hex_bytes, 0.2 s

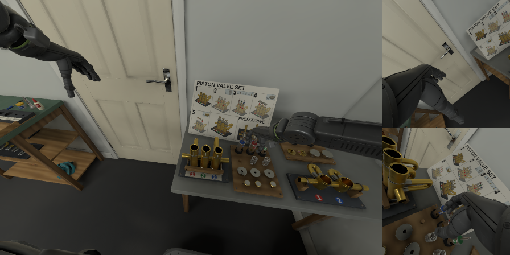R 253 426 350, -1 100 -1, -33 0 94, 41, tips 13 12 105, 20 66 105, 6 66 105, -9 34 55, -18 32 50. L -303 173 361, 0 100 0, -15 0 -99, 81, tips 13 10 103, 18 -89 104, 3 -90 105, -11 -90 102, -24 -88 86. Base. Camera 559, 0 68 73, 100 0 0

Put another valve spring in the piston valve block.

72B7B895C7F58007277F0800800800800800800800800800800800800800800800800800800800800800000800800800800800800800800800800800800800800800800800800
